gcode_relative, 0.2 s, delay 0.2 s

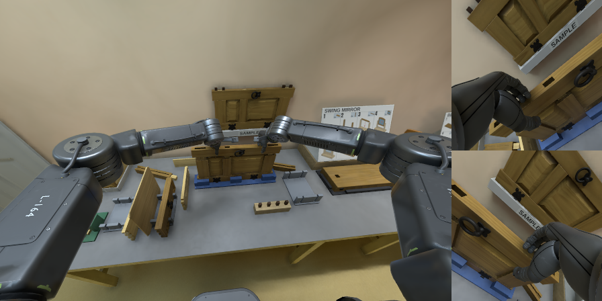R 617 -214 266, 5 1 -100, 100 0 5, 35, tips 12 16 104, 17 63 105, 3 63 105, -11 63 102, -23 65 92. L 616 -11 271, 6 -1 -100, -100 -1 -6, 34, tips 13 -16 105, 18 -63 105, 4 -63 104, -10 -64 102, -23 -65 92. Base. Head -5 43. Camera 119 -7 717, 73 -7 -68, -9 -100 0

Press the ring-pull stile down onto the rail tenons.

T1 G91 G1 X2.3 Y-0.2 Z-1.4 A0.0 B0.2 C0.0 S35.6
T1 M100 (index) 0.8 1.0 -0.2
T2 G91 G1 X2.9 Y-0.4 Z-1.2 A0.0 B0.2 C0.0 S37.6
T2 M100 (middle) -0.8 -1.0 0.5
M100 (base) 0.5 0.0 0.0
